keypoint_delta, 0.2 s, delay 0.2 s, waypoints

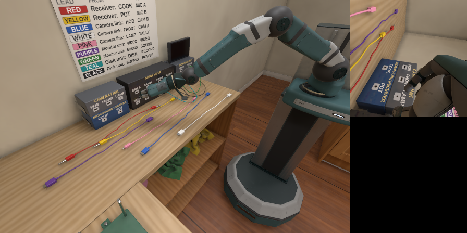R -145 403 677, -66 56 50, -69 -20 -69, 18, tips 15 24 124, 16 70 125, 7 43 74. Base. Camera 540, 0 62 79, 100 0 0

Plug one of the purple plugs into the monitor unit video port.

R501493530544573427525551453t500500500i500501500m499500500 B501500501
